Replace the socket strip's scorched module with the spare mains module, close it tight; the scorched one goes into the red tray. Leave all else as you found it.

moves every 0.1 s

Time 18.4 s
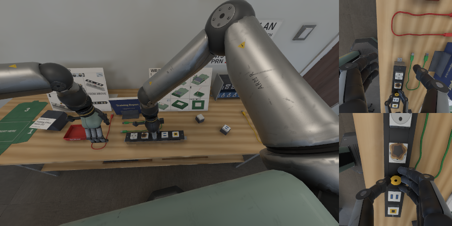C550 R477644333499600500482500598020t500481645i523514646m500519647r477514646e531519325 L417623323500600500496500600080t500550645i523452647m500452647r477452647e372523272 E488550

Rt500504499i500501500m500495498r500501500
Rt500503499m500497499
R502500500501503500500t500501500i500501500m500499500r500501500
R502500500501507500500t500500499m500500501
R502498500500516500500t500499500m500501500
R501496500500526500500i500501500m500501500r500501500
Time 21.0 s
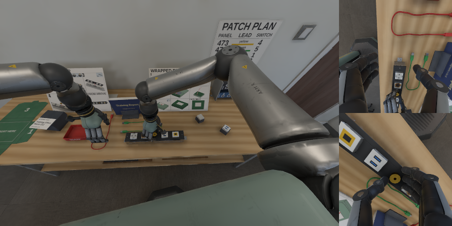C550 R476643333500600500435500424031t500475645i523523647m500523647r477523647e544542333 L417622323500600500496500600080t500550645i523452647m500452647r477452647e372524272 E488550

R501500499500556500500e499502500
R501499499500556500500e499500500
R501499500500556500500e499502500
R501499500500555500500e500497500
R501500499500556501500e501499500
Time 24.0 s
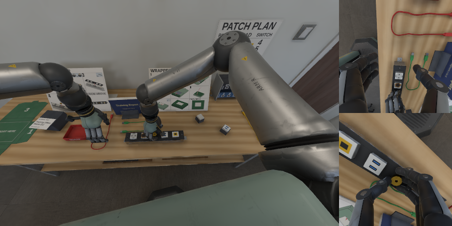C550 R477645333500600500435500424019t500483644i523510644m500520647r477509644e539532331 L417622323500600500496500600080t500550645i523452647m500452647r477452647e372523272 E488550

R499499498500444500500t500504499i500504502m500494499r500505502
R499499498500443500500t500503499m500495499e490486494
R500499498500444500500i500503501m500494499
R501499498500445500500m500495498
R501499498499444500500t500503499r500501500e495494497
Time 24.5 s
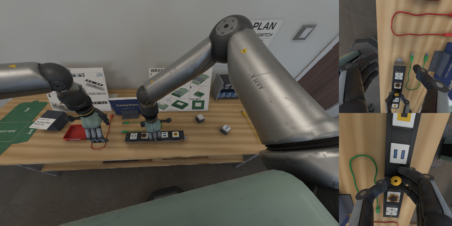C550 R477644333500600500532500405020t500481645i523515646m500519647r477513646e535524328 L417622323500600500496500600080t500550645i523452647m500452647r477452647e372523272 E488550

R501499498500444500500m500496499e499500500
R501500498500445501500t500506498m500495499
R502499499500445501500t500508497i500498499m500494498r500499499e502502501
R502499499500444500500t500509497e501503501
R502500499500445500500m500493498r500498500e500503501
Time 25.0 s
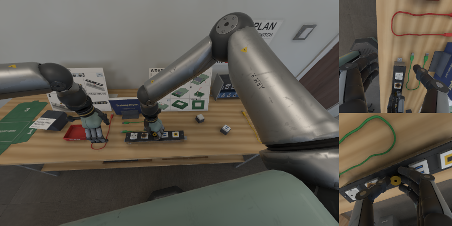C550 R477644333499600500598501480020t500481645i523514645m500518646r477513645e535524327 L417622323500600500496500600080t500550645i523452647m500452647r477452647e372523272 E488550

R502499499500445500500t500510497i500498500r500498500e500502501
R502499499500445500500t500510496m500492498e499501500
R502499499500445500500t500510497m500493498e500503501
R503499500500444500500t500508497i500501500m500494498r500501500
R503499500500444500500t500506498m500495498e499500500
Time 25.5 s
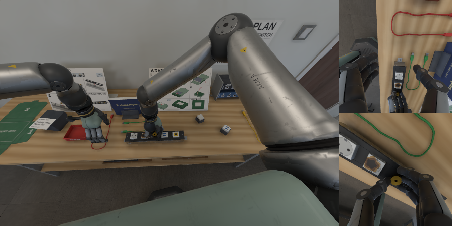C550 R476644333500600500567501574019t500482645i523512645m500519647r477512645e534524327 L417622323500600500496500600080t500550645i523452647m500452647r477452647e372523272 E488550

R502499500500445500500t500504499i500502501m500495499r500502501
R502499501500445500500t500503499i500502501m500495499r500502501
R502499501500448500500t500504499
R502499500500468501500
Rt500504499m500496499
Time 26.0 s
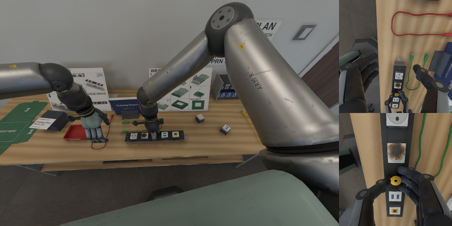C550 R476644333500600500484500599020t500481645i523515646m500519647r477514646e531520325 L417623323500600500496500600080t500550645i523452647m500452647r477452647e372524272 E488550

R502500501500498500500t500503499i500501500m500497499r500501500
hold
R502499500t500502499i500501500r500501500
R502499500501501500500
R502500500501504500500t500501500m500499500
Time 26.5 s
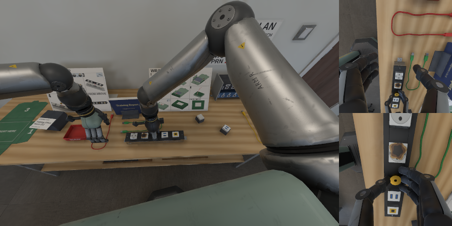C550 R477644333500600500482500598021t500480645i523516646m500519647r477515646e531520325 L417623323500600500496500600080t500550645i523452647m500452647r477452647e372524272 E488550

R502500500500507500500t500501500m500501500
R502498500500515500500t500499500
R501495500500525500500i500501500m500501500r500501500
R500496499500539500500t500499500i500502500m500502500r500502500
R500498499500550500500t500497500i500504500m500504500r500504500
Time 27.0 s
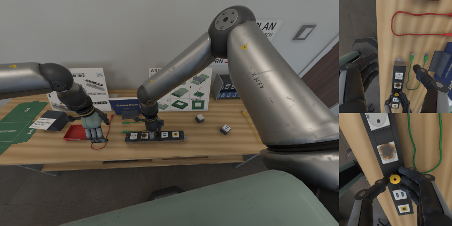C550 R477643334500600500523500597025t500478646i523516646m500520647r477516646e534522327 L417623323500600500496500600080t500550645i523452647m500452647r477452647e372524272 E488550

R501499499501554500500t500496499i500506500m500504500r500506500
R501499499501555500500t500497499m500502500r500506500
R500499499500556500500t500499499
R500499498500556500500
R501499499500555500500
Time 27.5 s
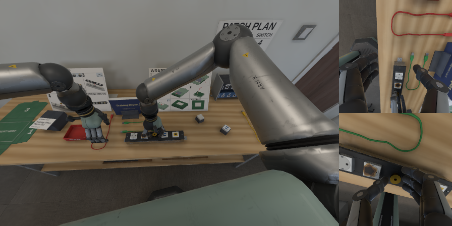C550 R477643333500600500595500532030t500475645i523522646m500523647r477522646e539531331 L417623323500600500496500600080t500550645i523452647m500452647r477452647e372524272 E488550

R501500499500556500500e505514504
R501500499500555500500
R500499498501556500500
R500499499501556500500
R501499499500556500500
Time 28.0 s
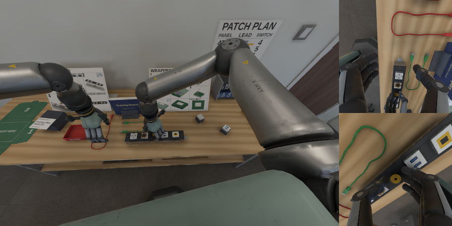C550 R477643333500600500575501434030t500475645i523522646m500523647r477523646e543538333 L417622323500600500496500600080t500550645i523452647m500452647r477452647e372523272 E488550

R501499499500556500500
R501499499500556500500e501507501
R501500499500555500500e499500500
R500499500500554500500e499501500
R500499500500554500500e499500500
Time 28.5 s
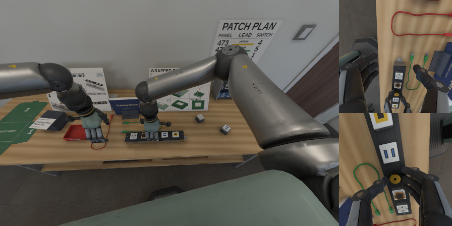C550 R477643333500600500481500402030t500475645i523522646m500523647r477523646e544542333 L417622323500600500496500600080t500550645i523452647m500452647r477452647e372523272 E488550

R501499499500555500500e499502500
R501499499500556500500e499500500
R501500499500556500500e499501500
R501499500500556500500e499501500
R501499499500556500500e499502500
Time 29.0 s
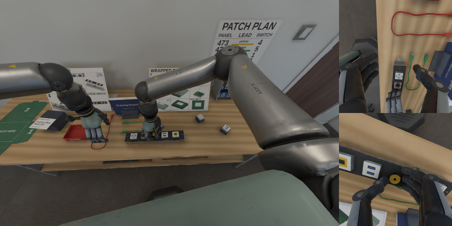C550 R476643333500600500406500467030t500475645i523522646m500523647r477523646e543542333 L417622323500600500496500600080t500550645i523452647m500452647r477452647e372523272 E488550

R501499499500555500500e500498500
R501500499500555500500e500499500
R501499500500555500500
R501499499500556500500e502502501
R502502499500555500500e499501500
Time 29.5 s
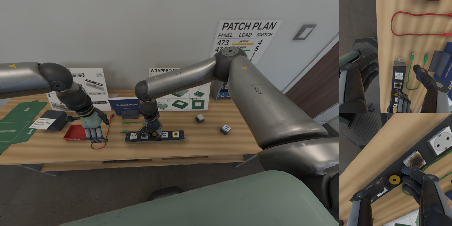C550 R476643333500600500424500565030t500475645i523522646m500523647r477523646e544543333 L417622323500600500496500600080t500550645i523452647m500452647r477452647e372523272 E488550

R501503499500551500500
R501503499500533500500
hold
hold
hold
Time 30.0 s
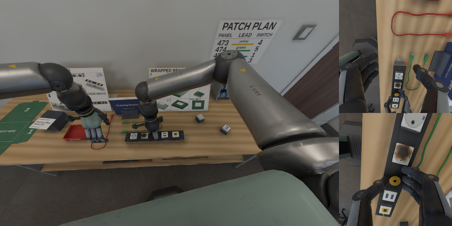C550 R477644333500600500464500593030t500475645i523522646m500523647r477523646e544545334 L417622323500600500496500600080t500550645i523452647m500452647r477452647e372523272 E488550

R501499499500497501500t500503500i500497500m500496499r500498500
R501499499500493501500t500504500i500496500m500494499r500496500
R502500499501484500500m500495500
R501500499501474500500t500504500i500496500m500496500r500496500e496493499
R501499499500462500500t500507498i500497499m500497499
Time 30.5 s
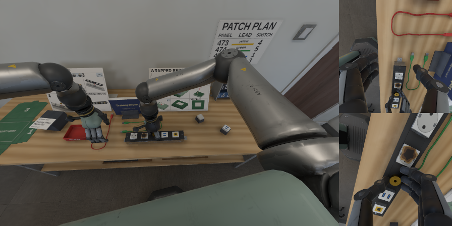C550 R477645333500600500443500582023t500478645i523518646m500519647r477519646e544544334 L417622323500600500496500600080t500550645i523452647m500452647r477452647e372523272 E488550

R501499500500450500500t500523490i500490496m500488495r500490496e495487498
R501499500500446500500t500535480i500483493m500481492r500483493
R500498500500444500500t500532481i500486494r500486494e494484497
R499498501500445501500t500528485i500491497m500479492r500491497
R497498500500444501500t500522489i500499501m500479493r500499501e491482495
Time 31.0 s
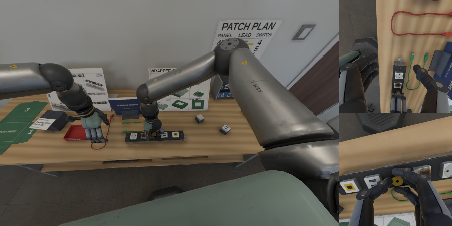C550 R477645333500600500400500498017t500486642i523502640m500521646r477503640e541537332 L417623323500600500496500600080t500550645i523452647m500452647r477452647e372524272 E488550

R497498499500444500500t500517493i500503503m500482495r500503503
R497498499500445500500t500513495i500506503m500484496r500506503
R497498498500444500500t500509497i500506503m500487497r500507503
R498498497500444500500t500506498i500506502m500489497r500507502e490485494
R499499497500444500500t500504499i500506502m500491498r500506502
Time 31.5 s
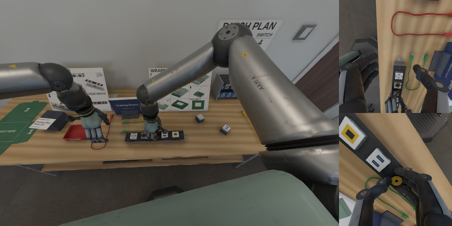C550 R477644334500600500442500419019t500484644i523507643m500520647r477508644e537528329 L417622323500600500496500600080t500550645i523452647m500452647r477452647e372523272 E488550

R500499498500444500500t500503499i500506502m500493498r500505502e488485492
R500499498499445500500t500503499r500504501e494492496
R501499498499444501500m500493498e498498499
R501500498500444501500t500505498e501501501
R501499498500444500500t500507498i500499500m500492498r500499500e500503501
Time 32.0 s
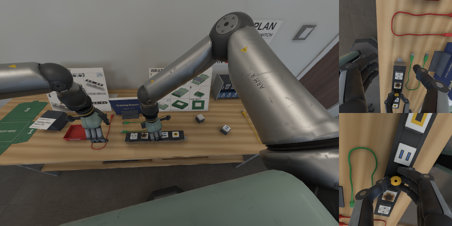C550 R477644333499600500550500414020t500481645i523514646m500519647r477515645e535524328 L417623323500600500496500600080t500550645i523452647m500452647r477452647e372523272 E488550

R501499498500445500500t500509496i500498499m500491497r500498499
R501500499500444500500t500510496e500502501
R502499499500444500500i500498499m500490497r500498499
R502499499500445500500t500510497r500498500e500501500
R502499499500444500500t500511496i500498500m500489497r500498500e500501500
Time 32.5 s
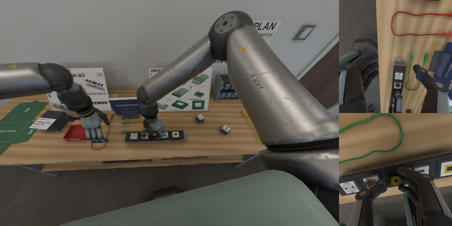C550 R477644333500600500600500499019t500482644i523512645m500519647r477512644e534524327 L417623323500600500496500600080t500550645i523452647m500452647r477452647e372523272 E488550

R503499499500445500500m500489496e501502501
R503499499500444500500t500510497e501502501
R503499500500444500500t500509497i500501500m500490497r500501500e500500500
R502499500500445500500t500508498m500492498e500502501
R502499500500445500500t500507498i500502501m500493498r500502501
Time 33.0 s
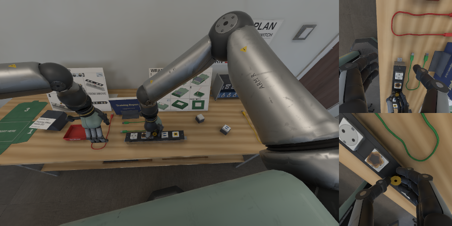C550 R477644333500600500551500586019t500481645i523511645m500519647r477512645e534524328 L418622323500600500496500600080t500550645i523452647m500452647r477452647e372523272 E488550

R502500500500445500500t500506499i500502501m500492498r500502501
R502499500500448500500t500505499m500493498
R502499501500468500500t500504499i500502501m500494498r500502501
Rt500503499
Rt500502499i500502500m500495498r500502500
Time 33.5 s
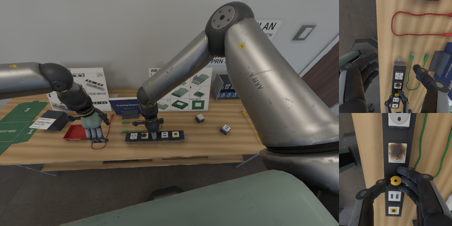C550 R477644333500600500484500599020t500481645i523513646m500519647r477514646e531520325 L417623323500600500496500600080t500550645i523452647m500452647r477452647e372524272 E488550

Rt500502499i500502500m500496499r500502500
Rt500502499m500497499
R502500500500503500500t500501500i500499500m500499500r500499500
R502499499500507500500t500501500i500499500m500501500r500499500
R502497499500515500500t500500499
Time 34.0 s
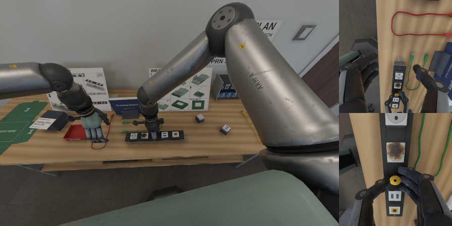C550 R477644334500600500489500599022t500479645i523514646m500519647r477515646e532520325 L417623323500600500496500600080t500550645i523452647m500452647r477452647e372524272 E488550

R501495499500525501500t500499500i500501500m500501500r500501500
R500496499501540501500i500502500m500501500r500502500
R500498499501551500500t500497500i500504500m500504500r500504500
R501499499500555500500t500496500i500507501m500505500r500506501
R501499499500556500500i500507501m500503500r500506501
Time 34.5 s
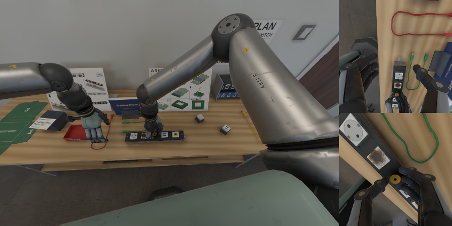C550 R477643333499600500561500579029t500476645i523518646m500523647r477518646e537526329 L417623323500600500496500600080t500550645i523452647m500452647r477452647e372524272 E488550

R501499499500557500500t500499499
R500499499500556500500m500499500
R500499499500557500500i500501500
R501500499500557500500r500501500e505514504
R501500499500556500500
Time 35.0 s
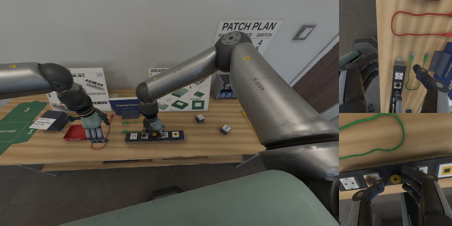C550 R477643333499600500599500485030t500475645i523523647m500523647r477522647e541534332 L417623323500600500496500600080t500550645i523452647m500452647r477452647e372523272 E488550

R500499499500556500500
R501499499500557500500
R501499499500556500500
R500499499500557500500e502514502
R500499499500558500500e498503500
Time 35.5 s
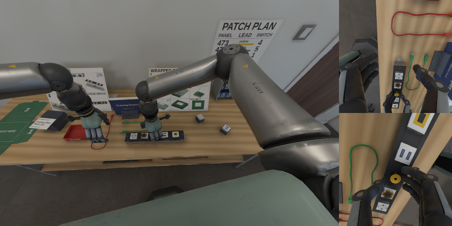C550 R476643333499600500535500406030t500475645i523523647m500523647r477523647e544542333 L417622323500600500496500600080t500550645i523452647m500452647r477452647e372523272 E488550

R501500499500557500500e499500500
R501499499500557500500e497497499
R501499500500556500500
R501499500500557500500e499502500
R501500499500557500500e499499500
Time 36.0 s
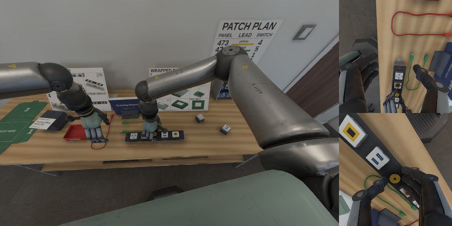C550 R477643333500600500435500424030t500475645i523523647m500523647r477523647e544542333 L417622323500600500496500600080t500550645i523452647m500452647r477452647e372523272 E488550

R501499499500557500500e499500500
R501499499500557500500e499500500
R501499500500557500500e499500500
R501499500500557500500e500498500
R501500499500557500500
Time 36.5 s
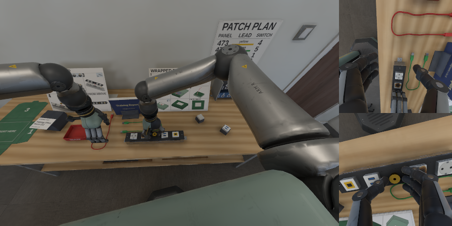C550 R476643334500600500402500520030t500475645i523523647m500523647r477523647e543541333 L417623323500600500496500600080t500550645i523452647m500452647r477452647e372524272 E488550

R501502499500557500500e501507501
R502504499500554501500e500502500
R501502499500533501500
R501500499500512500500i500501500
hold
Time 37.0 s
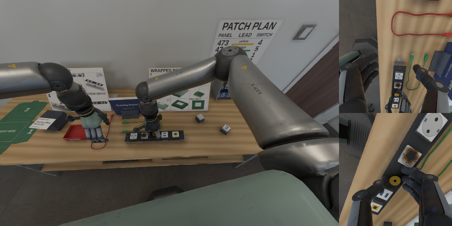C550 R476644333499600500440500580030t500475645i523522647m500523647r477523647e544543333 L417622323500600500496500600080t500550645i523452647m500452647r477452647e372523272 E488550

hold
R501500499500497500500t500501501i500498500m500497500r500498500
R501500499500492500500t500504501i500496500m500495500r500495500
R501499499500484500500t500504500i500496500
R501499499500474500500t500504499m500497499r500498500
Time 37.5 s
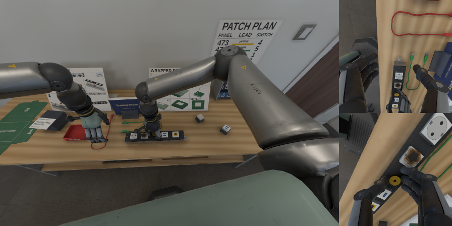C550 R477644333500600500430500572024t500477645i523519647m500519647r477519647e543542333 L417622323500600500496500600080t500550645i523452647m500452647r477452647e372523272 E488550

R501499499500462501500t500514495i500493498m500493498r500493498e496490498
R501499499500451501500t500516494i500493497m500492497r500493497
R501499500500447500500i500493497m500491497r500493497
R500498500500446500500t500512496i500497499r500496499e492485496
R500498500500445500500t500509497i500499501r500499501
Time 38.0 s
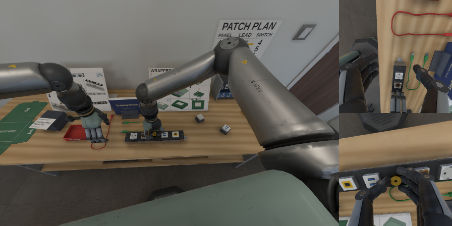C550 R477644333500600500400500492019t500482644i523511644m500519647r477512644e541536332 L417622323500600500496500600080t500550645i523452647m500452647r477452647e372523272 E488550

R499499500500444501500t500508497i500501501m500493498r500501501
R500499500500444501500t500505498i500502501r500502501e492485495
R500498499500445501500t500503499i500503501m500495499r500503501
R500499499500445500500t500502500i500503501r500503501
R500499499500445500500t500501500i500503501m500496499r500503501e489485493
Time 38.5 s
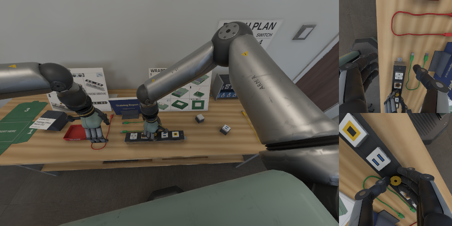C550 R477644333500600500456500410020t500480645i523514645m500518647r477514646e537528329 L417623323500600500496500600080t500550645i523452647m500452647r477452647e372523272 E488550

R501499499500445500500
R501499499500445500500t500501499m500497499r500502500e495495497
R501499499500444501500i500502500r500502500e501502501
R501499499500446501500e500501500
R502499500500445500500t500504499i500499500m500496499r500499500e499501500
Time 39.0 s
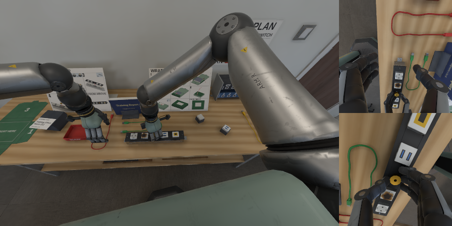C550 R477644333499600500546500411022t500479645i523516646m500518647r477517646e535524328 L417623323500600500496500600080t500550645i523452647m500452647r477452647e372524272 E488550

R501499499500445500500t500508497i500497499m500494498r500497499
R501498499500445500500t500512496i500495499m500491498r500495499e499500500
R502498499500445501500t500512496m500491497e502501501
R502498500500444501500t500510497e502502501
R502497500500446500500t500507498m500492498e499498499
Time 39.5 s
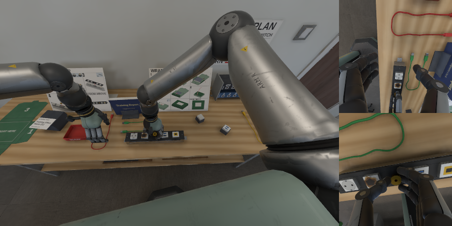C550 R477644333499600500600501504019t500482644i523512645m500519647r477512645e535523327 L417623323500600500496500600080t500550645i523452647m500452647r477452647e372523272 E488550

R502497499500445500500t500504499i500502500m500493498r500501500e498499499
R502497500500446500500t500503500i500503501r500503501e500500500
R501498500500445501500t500501500m500494498e500499500
R501498500500444501500i500502501r500503501
R501498500501445500500t500501500i500502501m500495499
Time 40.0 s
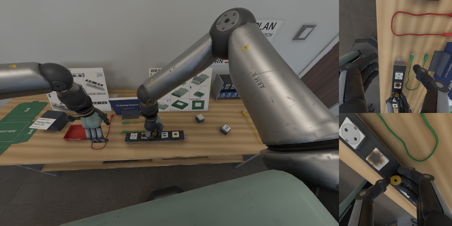C550 R477643333499600499558501582021t500480645i523514646m500519647r477514646e534521326 L417623323500600500496500600080t500550645i523452647m500452647r477452647e372523272 E488550

R501497499501448500500m500496499
R501496499500467500500r500501500
R502495500
R502492500t500502499i500501500
R501489499500500501500m500497499r500501500
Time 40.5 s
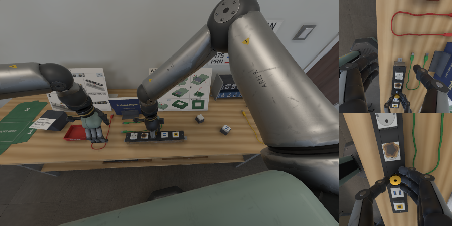C550 R477641334500600500501500600021t500479645i523516646m500518647r477516646e531516324 L417623323500600500496500600080t500550645i523452647m500452647r477452647e372524272 E488550

R501491499
R501496499500500500500
hold
hold
R508495503500508499500 L509500501
